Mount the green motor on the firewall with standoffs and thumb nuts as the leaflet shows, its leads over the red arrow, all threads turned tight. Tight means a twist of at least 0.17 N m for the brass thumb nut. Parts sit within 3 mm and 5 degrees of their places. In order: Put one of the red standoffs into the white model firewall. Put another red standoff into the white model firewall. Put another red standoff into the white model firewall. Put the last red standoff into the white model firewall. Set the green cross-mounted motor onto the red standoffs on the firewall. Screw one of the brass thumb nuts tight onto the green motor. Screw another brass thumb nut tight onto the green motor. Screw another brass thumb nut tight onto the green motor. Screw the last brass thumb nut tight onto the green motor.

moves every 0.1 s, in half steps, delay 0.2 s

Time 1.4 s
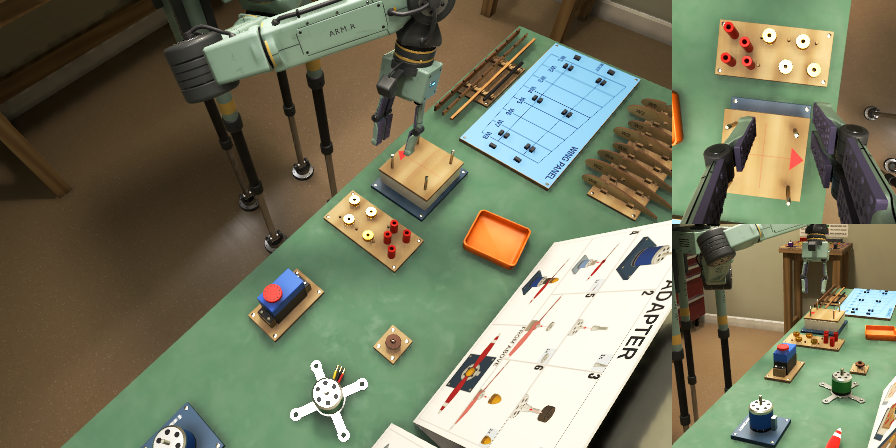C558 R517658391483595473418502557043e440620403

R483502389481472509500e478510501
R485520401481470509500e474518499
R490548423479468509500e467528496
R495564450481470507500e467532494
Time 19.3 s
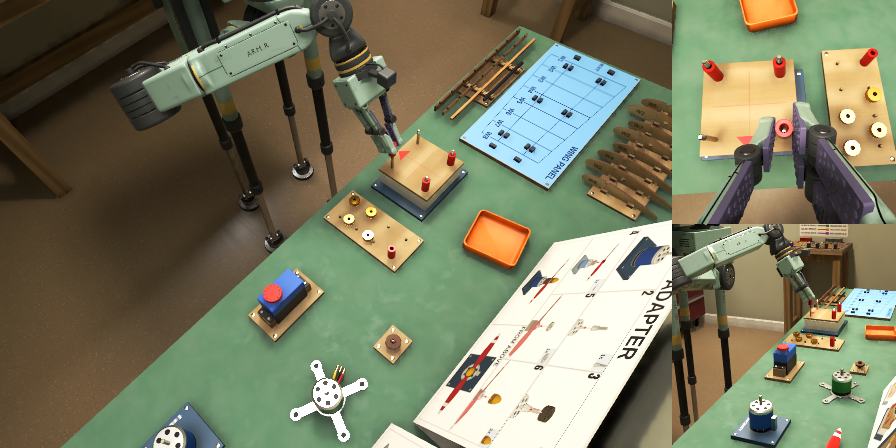C558 R516666399539583460428501431014e407641409

R500538500
R500536500
R500526500e496506503
R500514502
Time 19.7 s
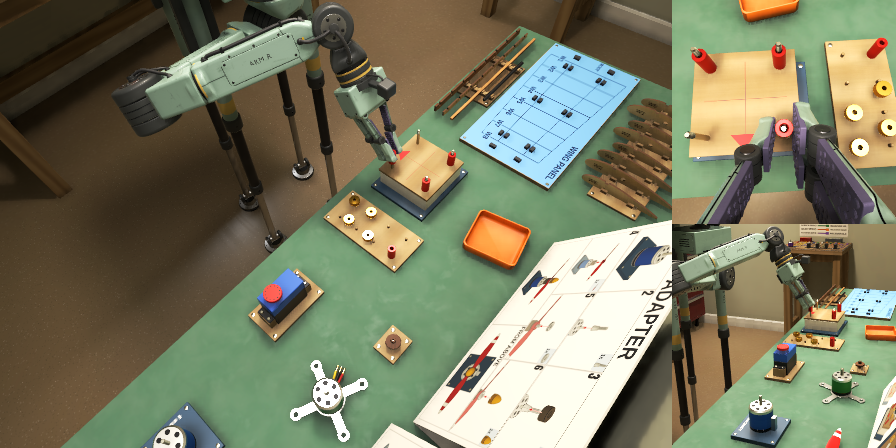C558 R516672399538583460427501431014e406644409

hold
R500500500
hold
R500500500500500500512
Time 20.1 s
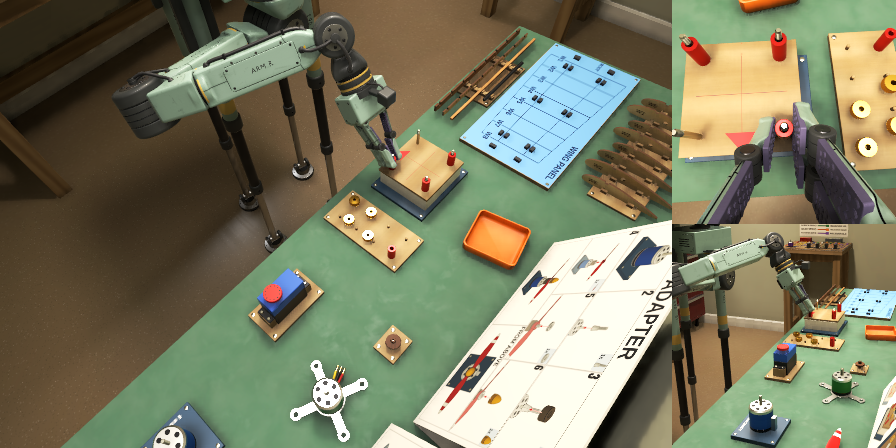C558 R516676400539583460427501431014e405645409

hold
hold
hold
R500496500
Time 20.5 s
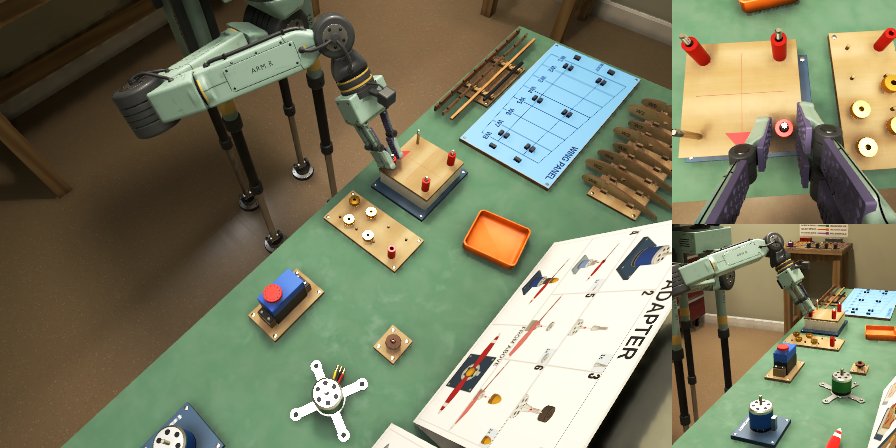C558 R516676400539583460428501431025e405645409

R500474500
R499450496500502500500
R499440476500506500500
R499446450500508500500
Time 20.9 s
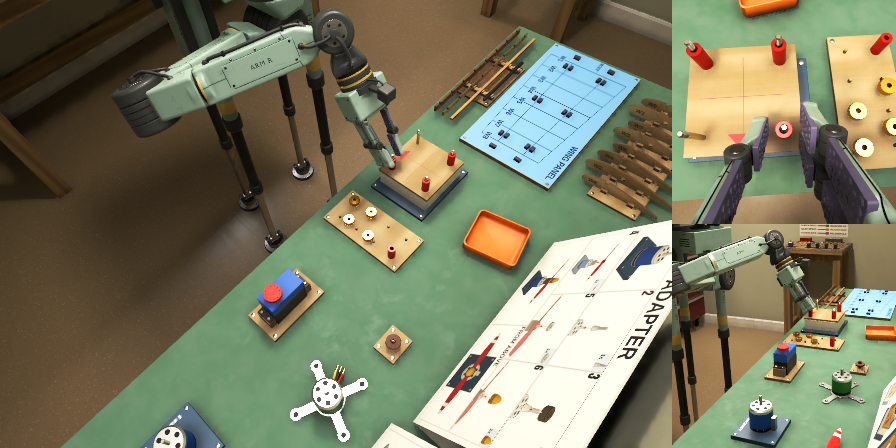C558 R516672399538583460427501431026e406644409

R498468424500510502500e506486499
R496490408500508500500e502500500
R495500400498508500500
R495502400498510500500
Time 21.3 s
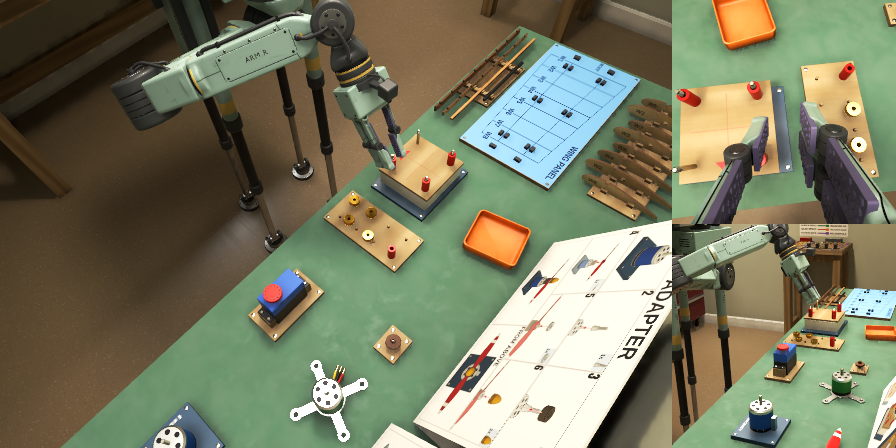C558 R515663387535584458423500436026e408640409

R497504398498510500500
R497510400498510498500e513510490
R497536420500512498500e511518491
R496558442498512500500e501524494
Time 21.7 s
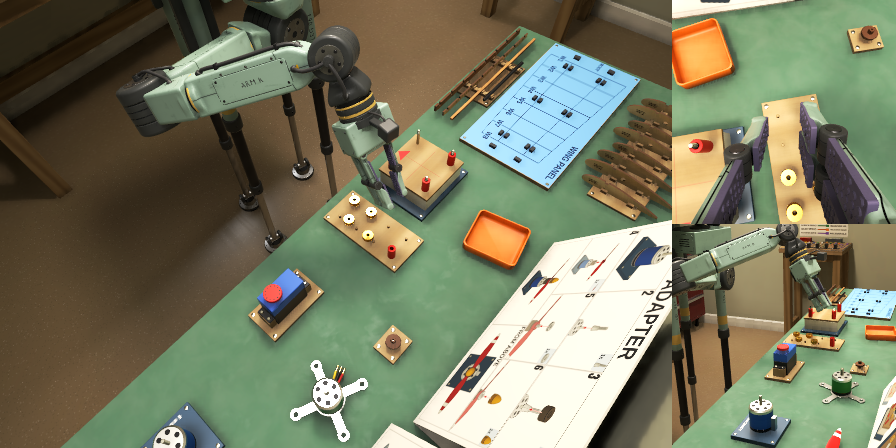C558 R514664366533584456420500441026e409642407

R498566468498508500500
R501554490498506498500
R500532500
hold
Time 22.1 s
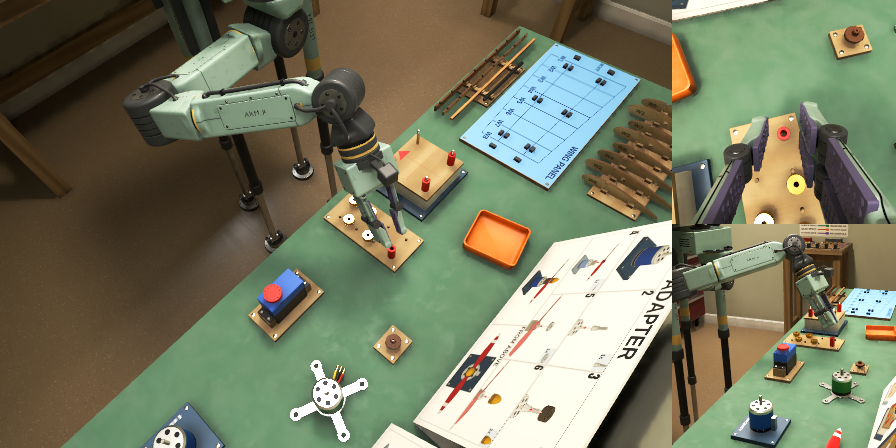C558 R513675356530584454416500446026e411646406

hold
hold
R500524500
R500546500
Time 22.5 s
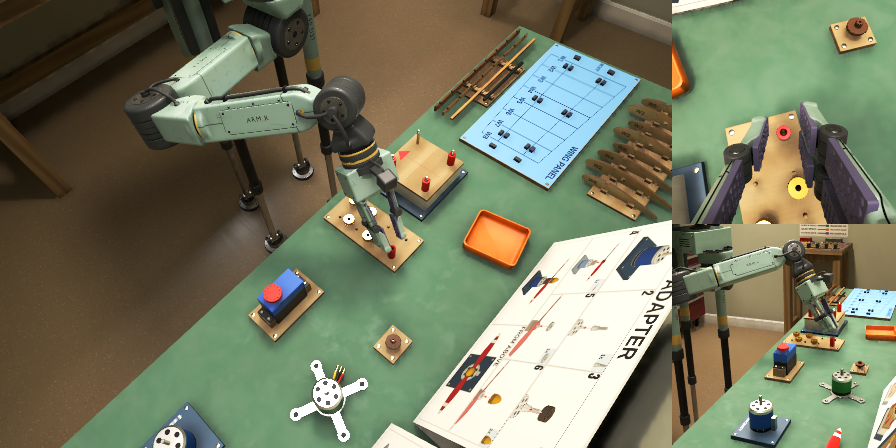C558 R513677356530583453415501447026e410649406

R500548500
R500534500
R500518500
R500506500
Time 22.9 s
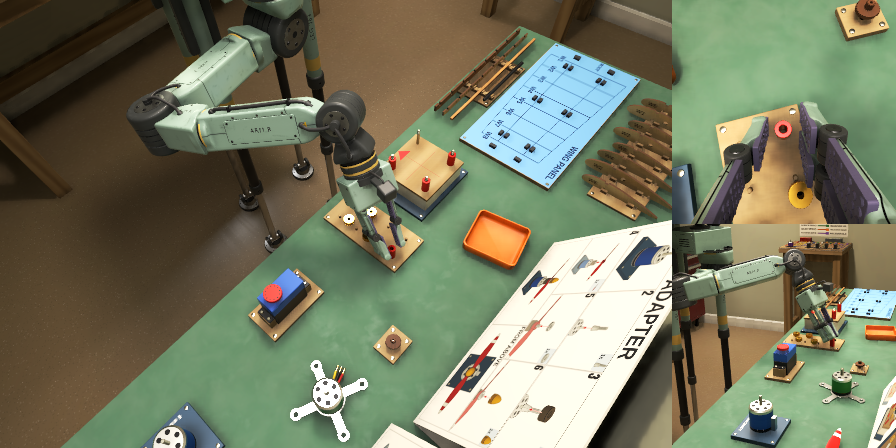C558 R513685356530583453415500447026e409653406

hold
R500500500500500502485
hold
R500500500500500500500
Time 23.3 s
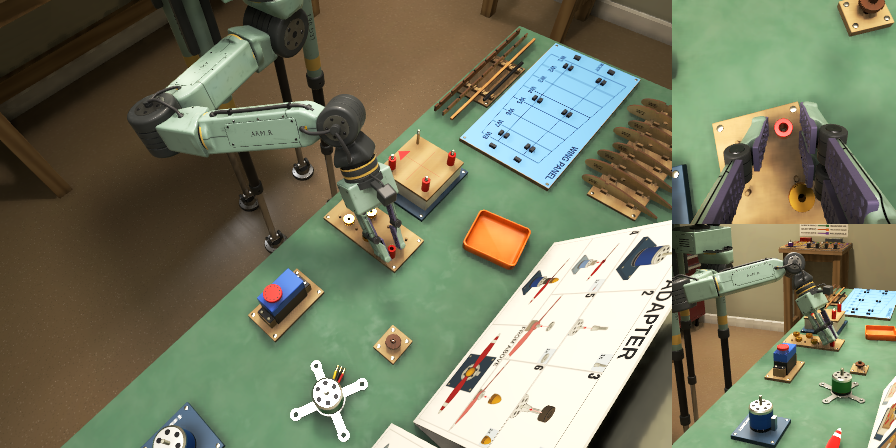C558 R513686356530583453415500447026e409654406

hold
hold
hold
R500494500
R500468500
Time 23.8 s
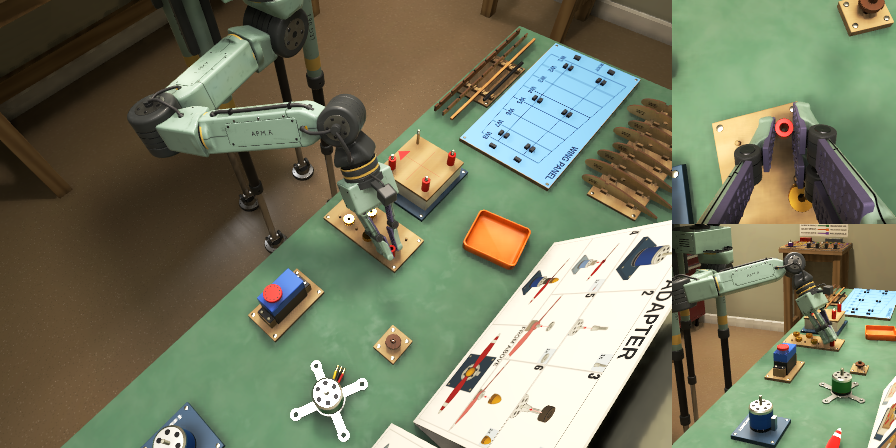C558 R513686356530583453415500447014e409654406

R500436500e504460501
R502410502500494500500
R503396510500486500500
R511412539500482500500
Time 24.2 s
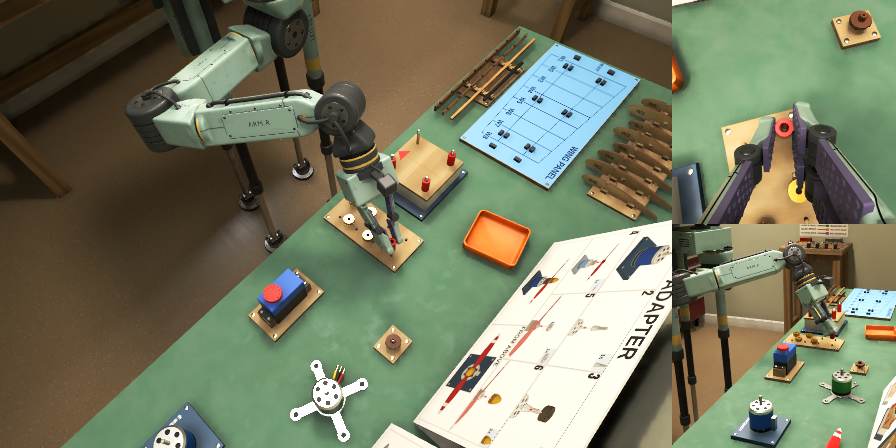C558 R513677356530583453415500447014e410650406

R520440572500480500500e501468506
R527470597500480500500
R526492606500482500500
R529504611500482500500
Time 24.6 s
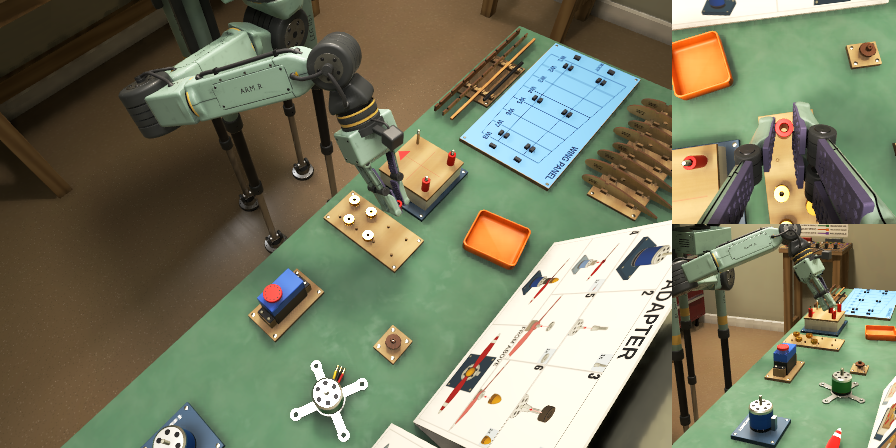C558 R516661366536583457423500436014e411642406

R529504611502482500500e512490496
R529504611502482502500e516480496
R529504613502482500500
R529504609502484500500
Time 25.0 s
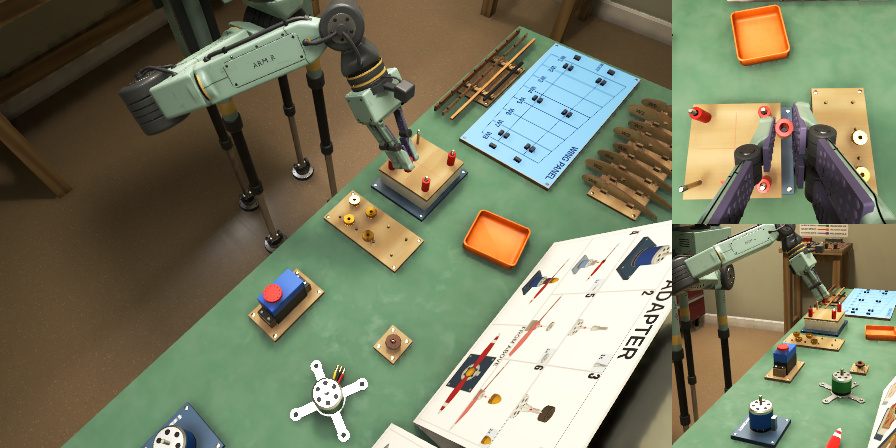C558 R522661389541583462432500427014e412640406

R528506603502484500500
R520514576500488500500
R512522545500492500500e511496494
R504518518
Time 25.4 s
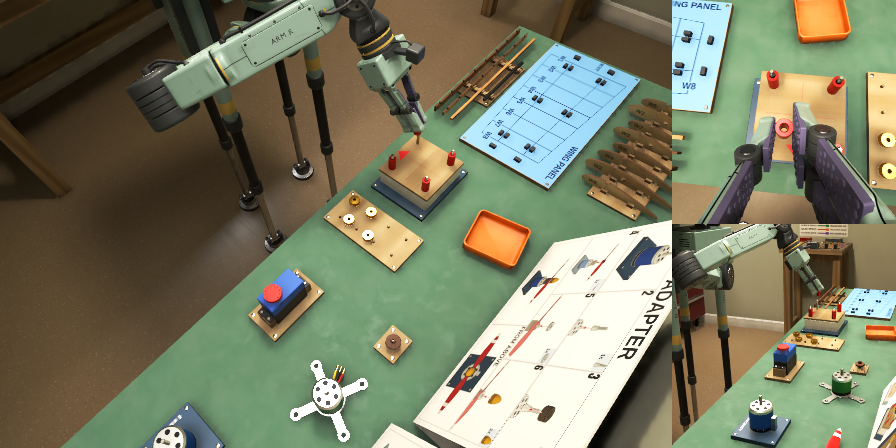C558 R528662411545583467441500420014e418636404

hold
hold
hold
R500506500
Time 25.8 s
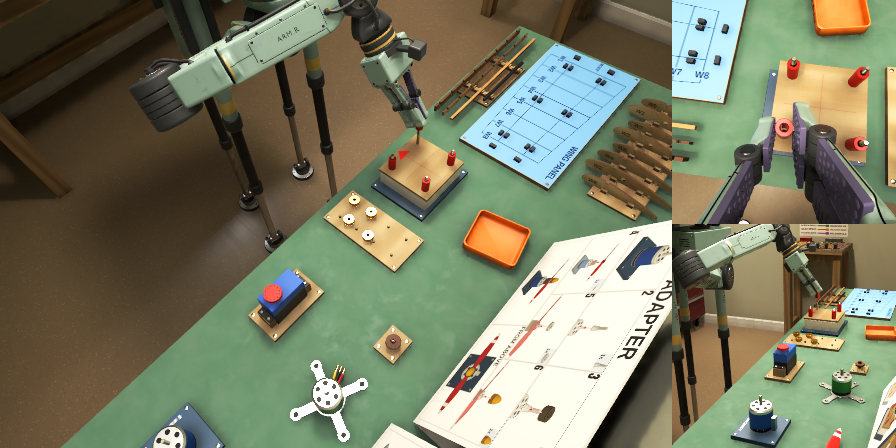C558 R529665414545583468442500418014e419635404

R500514500
R500520500
R500524500
R500532500
R500538500
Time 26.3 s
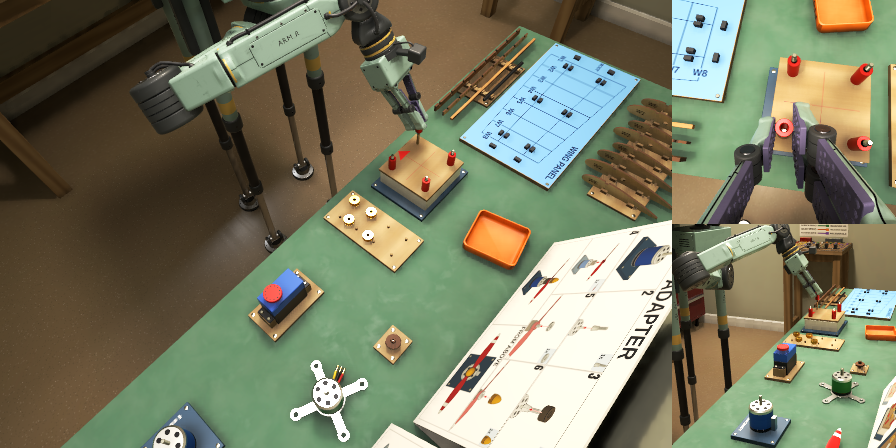C558 R529667414545583468442500418014e419637403

R500536500
R500524500
R500514500
hold
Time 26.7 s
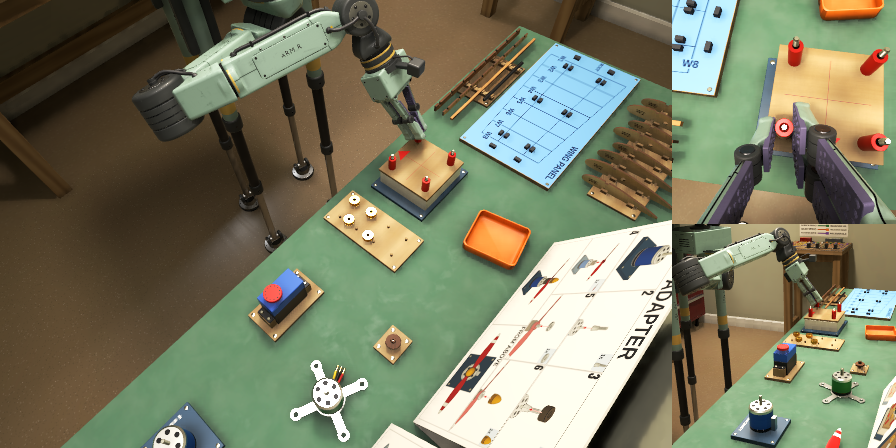C558 R529674414545583468442500418014e419641402

hold
hold
R500500500500500500512
hold
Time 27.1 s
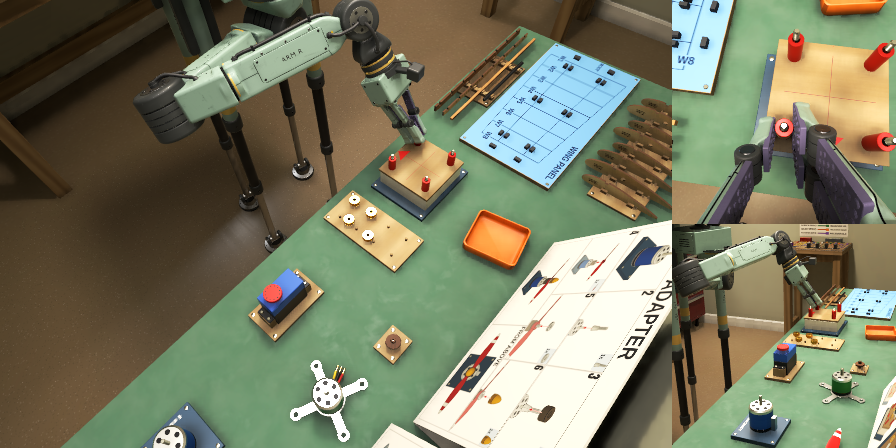C558 R529676414545583468442500418014e419642402

hold
hold
R500482500e499484504
R500452500500502500500
